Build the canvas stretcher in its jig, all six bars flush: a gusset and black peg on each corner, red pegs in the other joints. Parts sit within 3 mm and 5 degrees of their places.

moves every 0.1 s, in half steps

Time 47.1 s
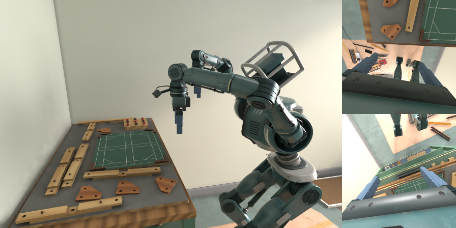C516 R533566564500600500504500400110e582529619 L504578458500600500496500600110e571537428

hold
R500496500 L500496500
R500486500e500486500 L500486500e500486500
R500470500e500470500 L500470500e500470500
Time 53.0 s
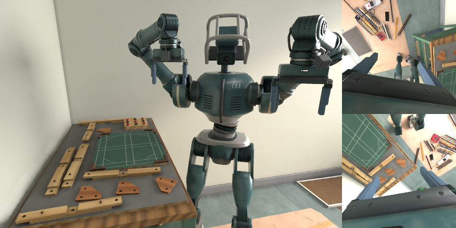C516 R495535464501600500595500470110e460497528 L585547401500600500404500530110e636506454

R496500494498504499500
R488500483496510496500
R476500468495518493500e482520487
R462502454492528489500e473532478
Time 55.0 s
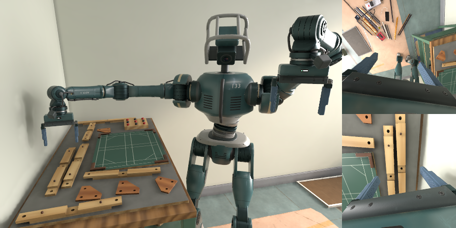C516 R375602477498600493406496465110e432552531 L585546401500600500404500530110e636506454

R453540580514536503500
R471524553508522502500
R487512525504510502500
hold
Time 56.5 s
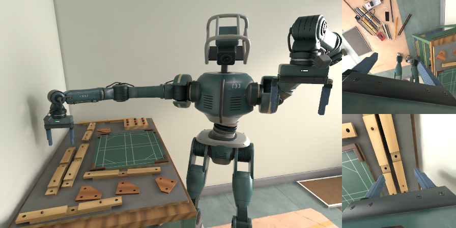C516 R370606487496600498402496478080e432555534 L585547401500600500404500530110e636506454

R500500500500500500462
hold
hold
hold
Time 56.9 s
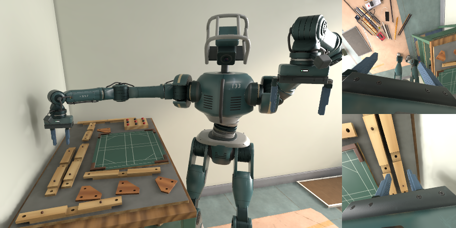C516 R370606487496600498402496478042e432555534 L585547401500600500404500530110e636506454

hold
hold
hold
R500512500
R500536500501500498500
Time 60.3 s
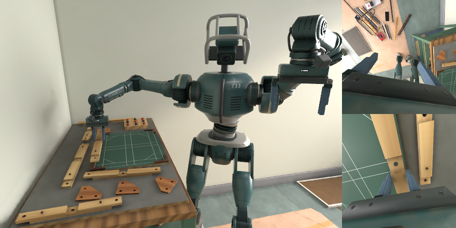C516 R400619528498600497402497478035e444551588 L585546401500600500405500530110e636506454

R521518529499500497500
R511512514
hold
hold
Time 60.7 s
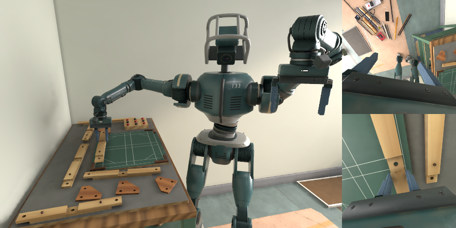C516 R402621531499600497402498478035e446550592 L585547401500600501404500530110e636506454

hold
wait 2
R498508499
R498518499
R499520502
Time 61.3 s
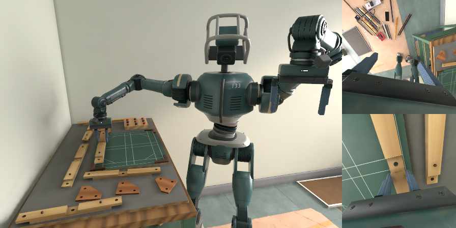C516 R402623531499600497402498478035e446550591 L585547401500600500404500530110e636506454

R499516502
R497508505
R498504508
R499506506502500501500
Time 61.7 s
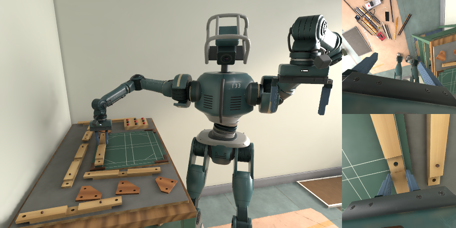C516 R402626532499600497402498479035e446550591 L585547401500600501404500530110e636506454

R499508502504500502500
R498508499504500500500
R496506498
R495504497502500501500
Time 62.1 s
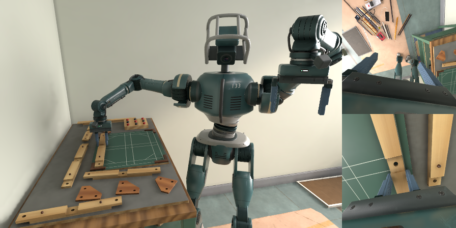C516 R401628532499600499402499478035e445550590 L585547401500600500404500530110e636506454

R493502496
R495502497
hold
R498502499
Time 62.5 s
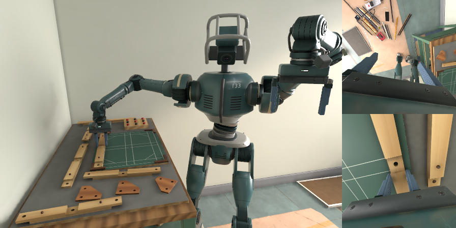C516 R400628532499600500402499479035e444550589 L585547401500600500404500530110e636506454

hold
hold
hold
R498502499500500500517
hold
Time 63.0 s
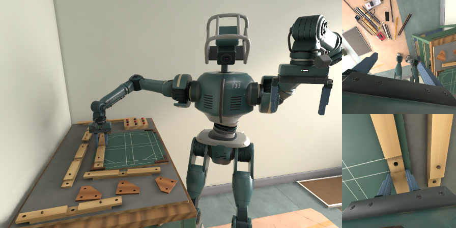C516 R400628532498600500402498479039e444550589 L585547401500600500404500530110e636506454

R498500499
hold
R500490500
R500474500
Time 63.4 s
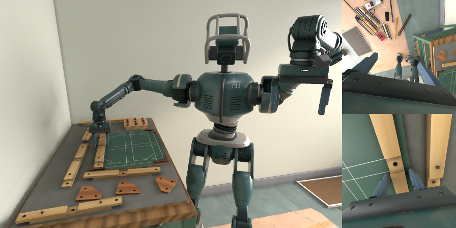C516 R400628532498600500402498478052e444550589 L585547401500600500404500530110e636506454

R496462491
R485456472
R471462447500502500500
R456470427503502499500
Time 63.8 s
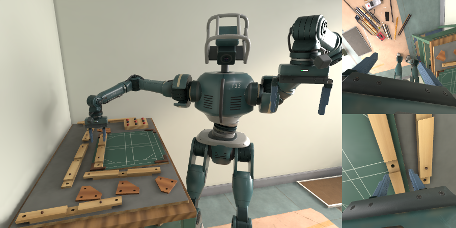C516 R397619526498600499402498479052e442550585 L585547401500600500404500530110e636506454

R448482411503502499500
R446494408501504498500
R450504417
R461506431500502500500
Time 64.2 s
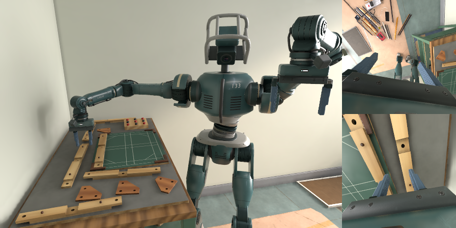C516 R386617507500600501402500481052e433555564 L585547401500600500404500530110e636506454

R472506453
R482504473
R492502489
R497500496
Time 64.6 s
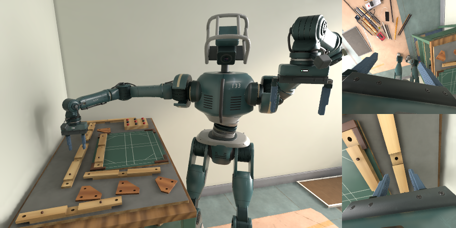C516 R382618500500600501402500482052e431558555 L585547401500600500404500530110e636506454

hold
hold
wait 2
R500522500
R502544501
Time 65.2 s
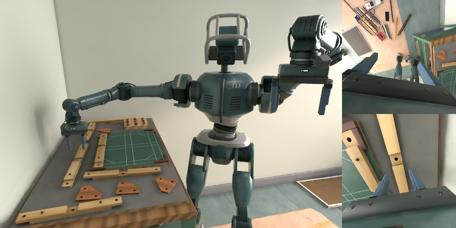C516 R381620500500600501402500482052e431558555 L585547401500600500404500530110e636506454

R500550500
R501542498500502500500
R501534498
R500526500
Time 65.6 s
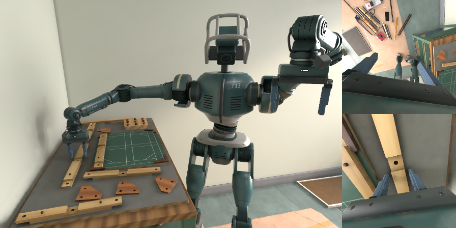C516 R382628500500600501402500482052e431560554 L585547401500600500404500530110e636506454

hold
R500504500
hold
hold
R500498500500500500460
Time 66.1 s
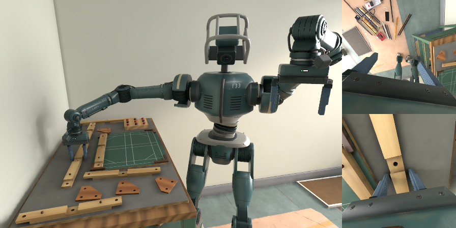C516 R382631500500600501402500483052e431560553 L585547401500600500404500530110e636506454

R500498500500500500460
R500500500500500500460
R500500500500500500460
hold
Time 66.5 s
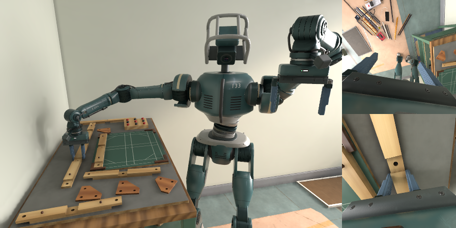C516 R382631500500600501402500483036e431560553 L585547401500600500404500530110e636506454

hold
R500498500
R500482500
R503460499
R522444496
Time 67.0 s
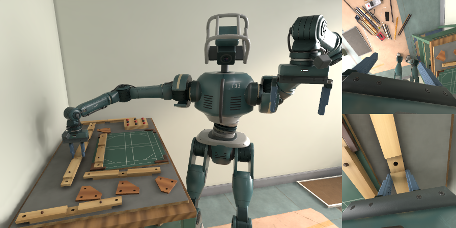C516 R382627499500600501402500483035e431559554 L585547401500600501404500530110e636506454

R547438492
R574444486500498500500
R594458482
R606474480
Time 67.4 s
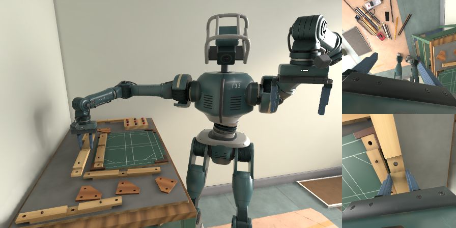C516 R394616497499600501402499482035e433556562 L585547401500600501404500530110e636506454

R609484479
R609490479498498499500
R609494479
R609498479
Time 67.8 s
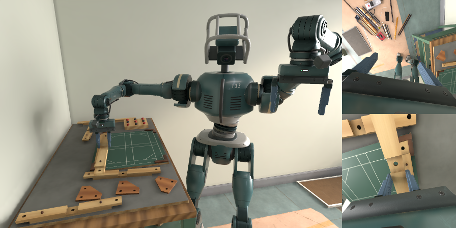C516 R420613492499600500402499481035e433555566 L585547401500600501404500530110e636506454

R610500477499498497500
R610500477
R607502478
R609506479498500499500
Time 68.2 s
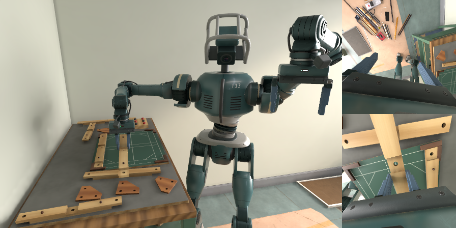C516 R443613487499600500402499480035e432556561 L585547401500600500404500530110e636506454

R607508478e492506453 Le498500499
R607508478499498497500
R605508479498498499500
R601512481
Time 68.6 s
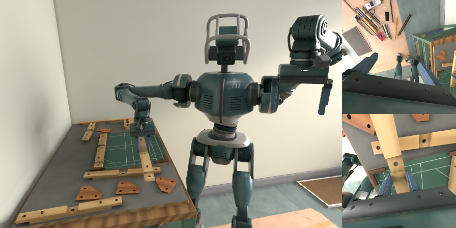C516 R464614482500600499402499480035e431558548 L585547401500600500404500530110e636506454

R595510480
R575508484499498497500
R552506490
R524502496498500499500
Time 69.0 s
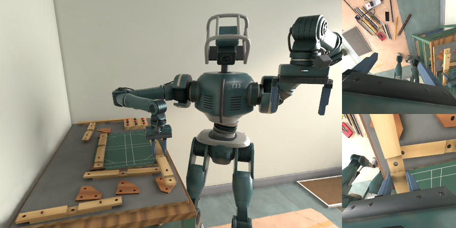C516 R483617478500600498402500479035e432561534 L585547401500600500404500530110e636506454

hold
hold
hold
hold
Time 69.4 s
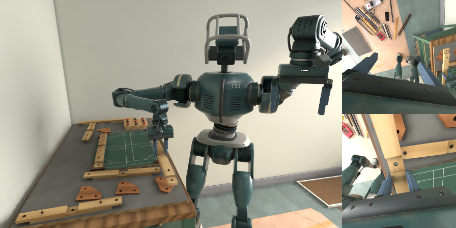C516 R484617478500600498402500479035e432562534 L585547401500600500404500530110e636506454

B494497500
B485491500
R499498502 B474485500
B465479500
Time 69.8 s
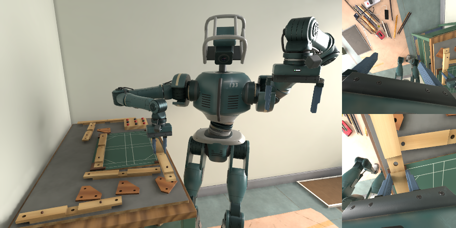C516 R482617487500600498402500479035e430562540 L583547409500600501404500530110e634506461

B456474500
B450471500
B447469501
B445468501
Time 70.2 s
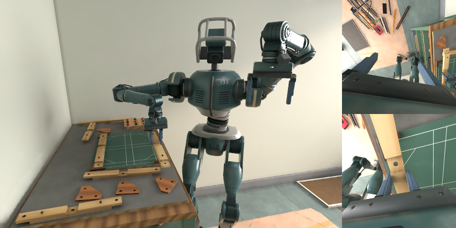C516 R476617512500600498402500479035e425561564 L577547434500600501404500529110e629506484

B445468500
B448469500
B453472500
R501500498 B459476500
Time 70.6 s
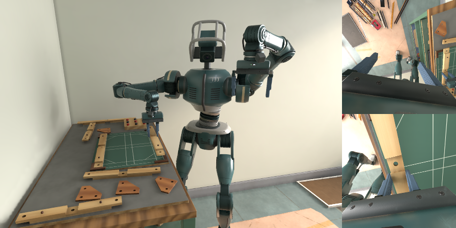C516 R470617537500600498402500479035e419561589 L571546460500600500404500530110e623506510

B467481500
B477486501
B487493500
hold
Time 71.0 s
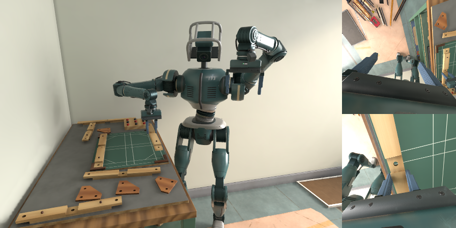C516 R468617547500600497402500479035e416562602 L569546470500600500404500529110e620506523

hold
hold
hold
hold
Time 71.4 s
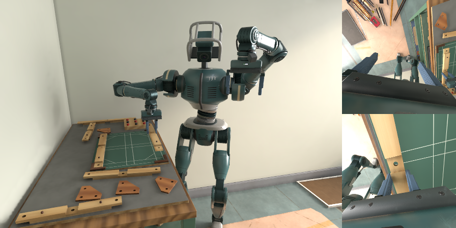C516 R468617546500600498402500479035e416562601 L569547469500600500404500529110e620506522

hold
hold
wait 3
R504510497
R506522496498500499500
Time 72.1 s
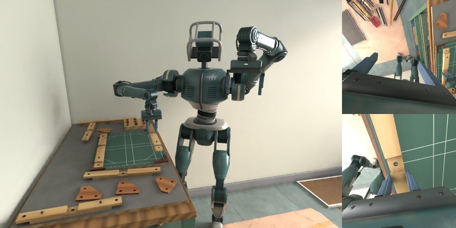C516 R468617546500600498402500479035e416562601 L569547469500600500404500529110e620506523

R505534498
R503540499
R502532501
R499520502
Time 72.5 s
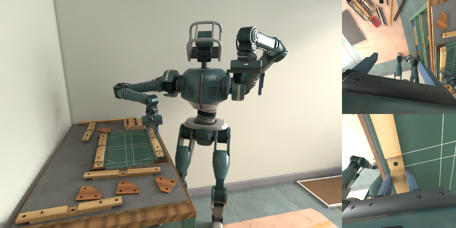C516 R469625546500600497402500479035e416565601 L569547469500600500404500529110e620506523

R499510506
R498504508
R499504506503500499500
R501506503504500500500
